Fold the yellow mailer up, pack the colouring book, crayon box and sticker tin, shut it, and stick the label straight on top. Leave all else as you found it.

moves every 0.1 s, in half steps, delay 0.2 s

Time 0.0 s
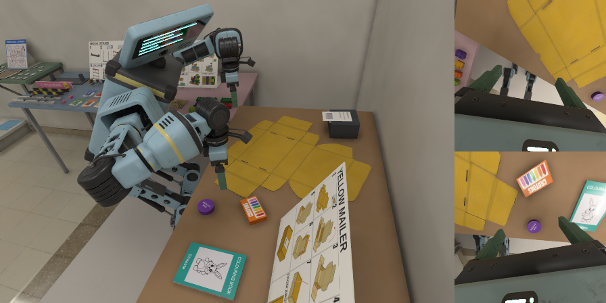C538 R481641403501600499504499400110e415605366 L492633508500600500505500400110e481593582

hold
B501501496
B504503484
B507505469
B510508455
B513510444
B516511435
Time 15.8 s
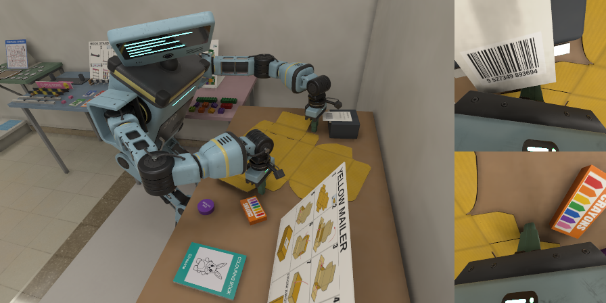C538 R509680415500600500439500421000e440619385 L578679504501600500439500421000e528622563

R517498514 L489500480e500492492
R508498508 L493498490
R504498504 L496498493
L499498499499498501500
R501494501 L499496499
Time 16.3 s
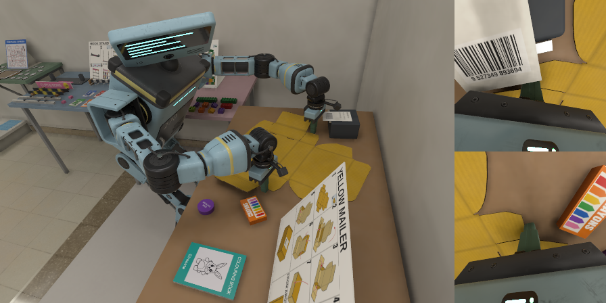C538 R512679418500600500439500421000e443619387 L576679501500600500439501421000e529621562

R500490503 L499492499
R501482504e500484500 L497482497
R504476504 L497474494
R508466508 L494468492
R510462513 L490464487
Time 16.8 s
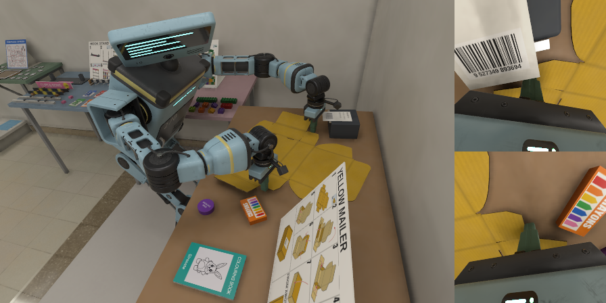C538 R512678418500600500439499421000e443617387 L575677501500600500440500420000e529620562

R514458520 L486458480
R518458527 L480458475500502500500
R525462534 L475462466
R525468534 L476470467
R506480508 L494480492
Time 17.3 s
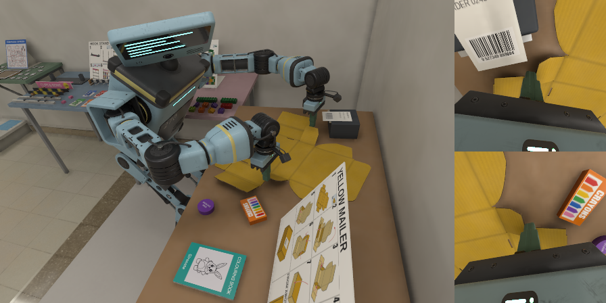C538 R515667421499600499439499421000e446613389 L573667497500600500440501420000e529615560

R484488482 L518490524
R487486482 L534498545
R504486504 L537508548
R531500540e533494530 L528522537
R550516564e552498549 L517526520e501506507
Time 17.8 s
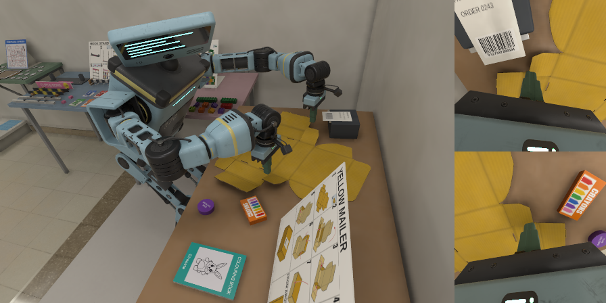C538 R515661422500600500439500421000e446610390 L574662499500600500439500420000e529613560

R545524562 L507518507
R533528547
R530530538
R530532538 L500500500
R531546540
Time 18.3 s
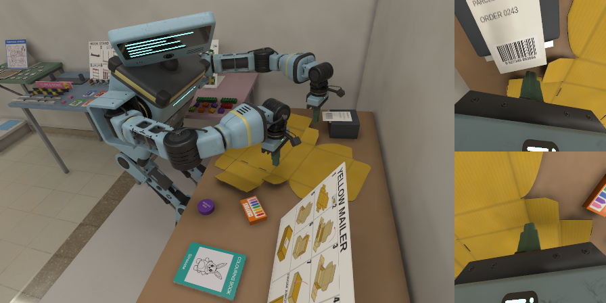C538 R525665435500600500439500421000e457611401 L578666504500600500439500420000e529615563

R528558537
R517552523
R504534507
R500516500
hold
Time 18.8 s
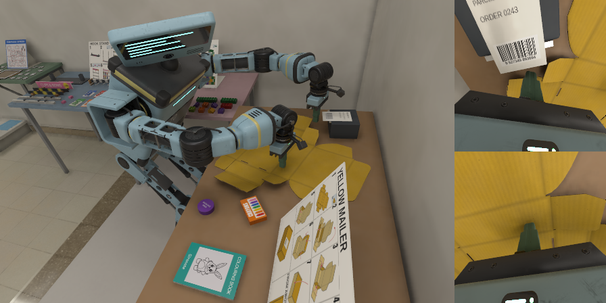C538 R532677444499600500439500421000e464618411 L578666504500600500439500420000e529615563

hold
hold
L494526494
L489548489
L489548486
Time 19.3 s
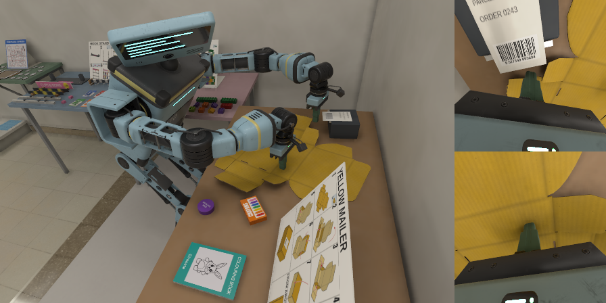C538 R532679444500600500439500421000e464619411 L578666504500600500439500420000e529615563

L490528484
L484504479
L479482470
L475466466
L469460460
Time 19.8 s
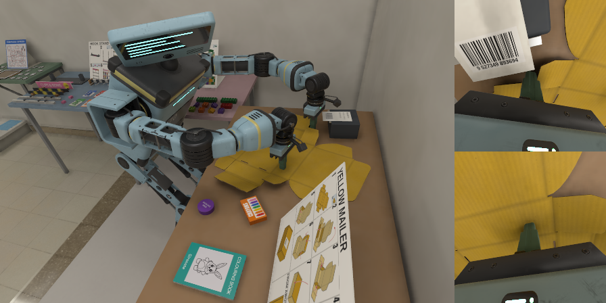C538 R532679444500600500439500421000e464619411 L574673499501600500440501420000e528619561

L466466455e499478473
Re499494499 L459478448e496482470
L456492445
L459500445
L462514451
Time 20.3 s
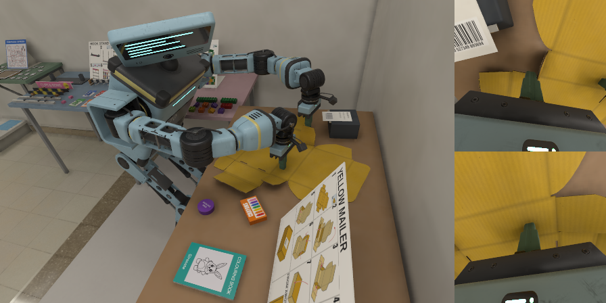C538 R532679444500600500439500421000e464619411 L565665488500600500439500420000e528615556

L469524458
L475534466
R497498497 L480540475
R492468489 L487540484
R482432476 L493538490
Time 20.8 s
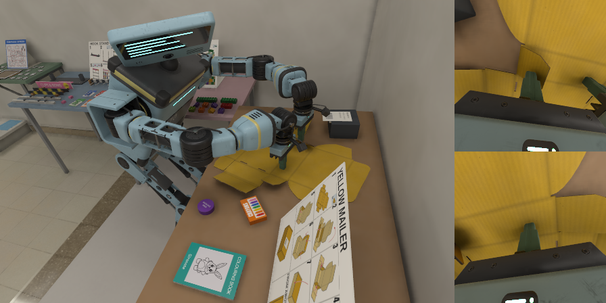C538 R532679444500600500439500421000e464618411 L556671476500600500439500420000e526617547

R469418458 L496528496
R455428441 L499520499
R445454425e442470434
R439480417
R439510417
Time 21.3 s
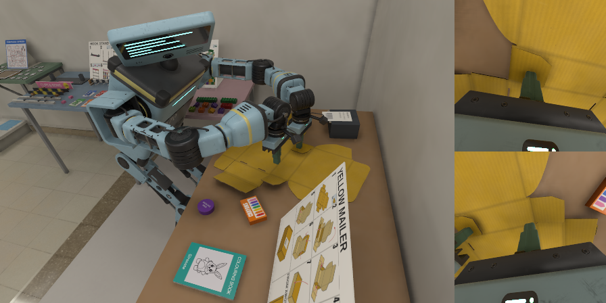C538 R524662434501600500439500421000e457611401 L555677474501600500439500420000e525621545

R445534425
R463548449
R483552477
R501548499
R510540510
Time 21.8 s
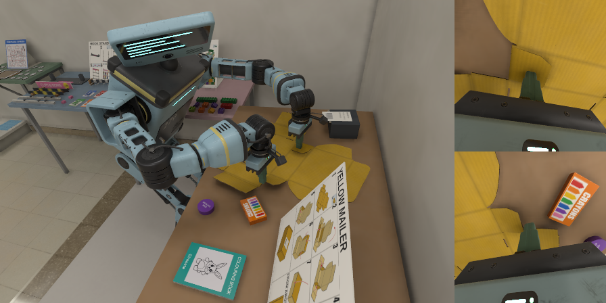C538 R510668416500600500439500421000e441613386 L555677474501600500439500420000e525621545

R517514520
R521490527e523488517
R527468532 Le500498500
R533462541
R540470551 L499514499
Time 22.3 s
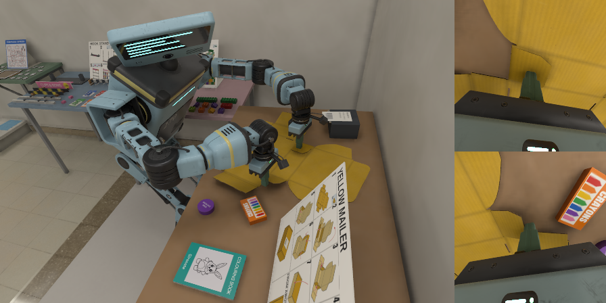C538 R513672419500600499439499421000e444615388 L555677474501600500439501420000e525621545

R542482557
R544492555
R542500554
R538514549
R534524542e531506540
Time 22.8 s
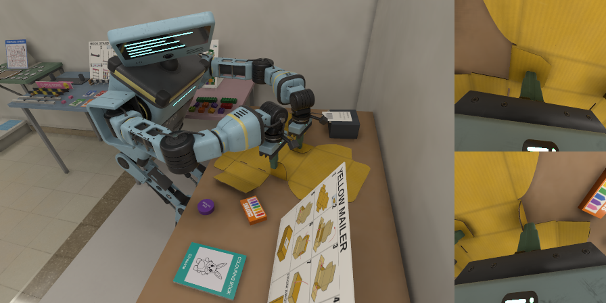C538 R524665433500600500439500421000e454612397 L555677474501600500439500420000e525621545

R527534532
R521538527
R514540517
R510538510
R506524503
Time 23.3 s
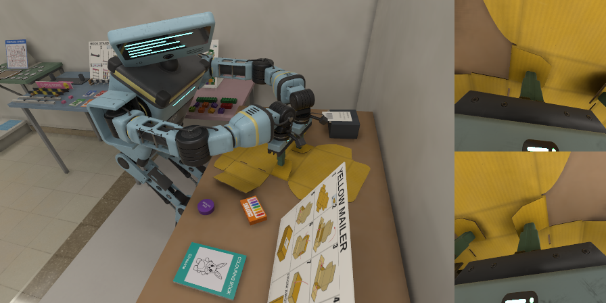C538 R531674443500600500439500421000e463616409 L555677474501600500439500420000e525621545

R501506501 L500506500
R501468499 L500472500
R500432497 L501430501
R490410490e492450489 L508402511
R482410482e483448480 L513406521
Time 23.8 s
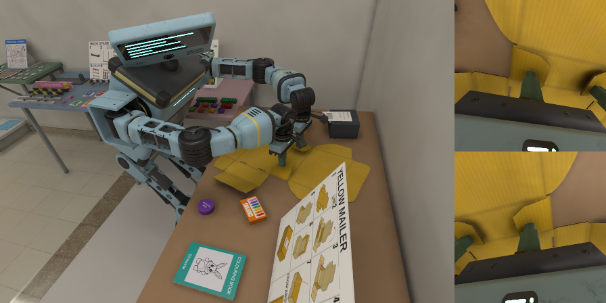C538 R532670443500600500439500421000e463614409 L555670474500600500439500420000e526617545

R489444483 L513442516
R497482494
hold
hold
hold
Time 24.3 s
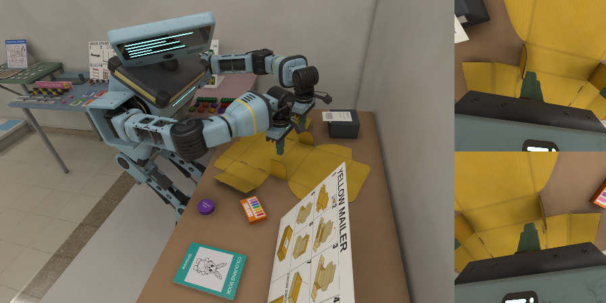C538 R529657441500600500439500421000e461607406 L557657477500600500439500420000e526611547

hold
L500500500
hold
R472500503 L486498525
R429498511 L465496561e516498583
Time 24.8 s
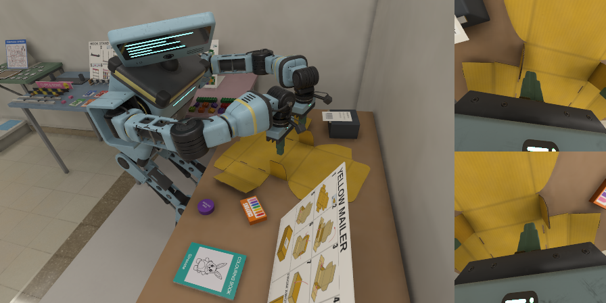C538 R529657441500600500439500421000e461607407 L557657477500600500439500420000e526611547

R400496516 L453496589e516498612
R385502516 L451502603
R377512513 L452514613
R376518511e441508446 L455518616
R374518513e442504453 L456516617e480510619
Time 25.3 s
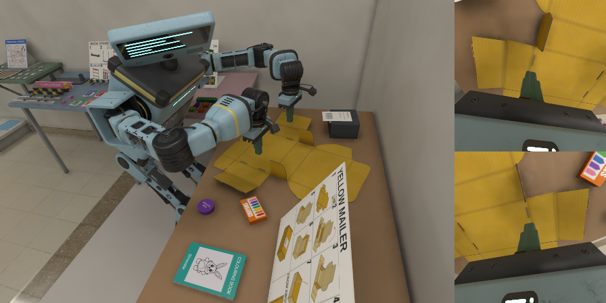C538 R507658444501600500439500421000e451607395 L547657497501600500439500421000e529611568

R374518513e442504459 L456518617e470504617
R381520511e448504468 L458520610
R400536510 L465534592
R428546507 L475544565
R463554503 L487554533
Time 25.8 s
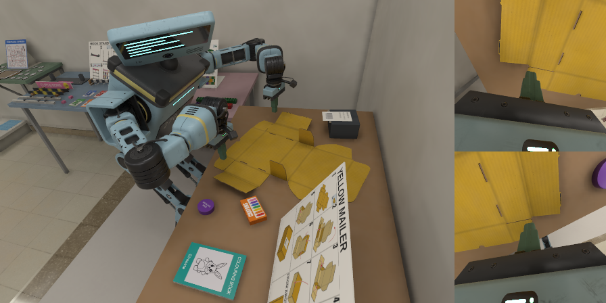C538 R474663447501600499439500421000e436609382 L535663527501600500439500420000e523614600

R489554500 L497556508
R499550501 L500550500
R500542500 L500540500
R500530500 L500528500
R500518500 L500518500
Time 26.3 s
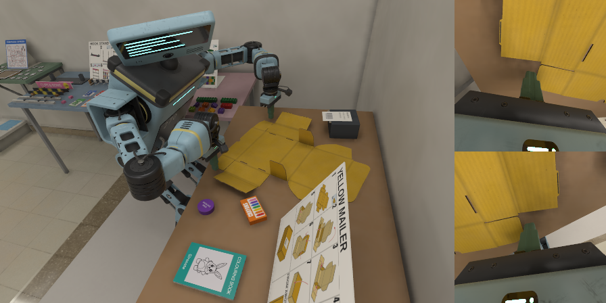C538 R467677448500600500439500421000e432617380 L533676533500600500439500421000e518620609

R500508500 L500508500
hold
hold
R503502506 L497500497
R507500513 L492500494
R509500514 L492500492
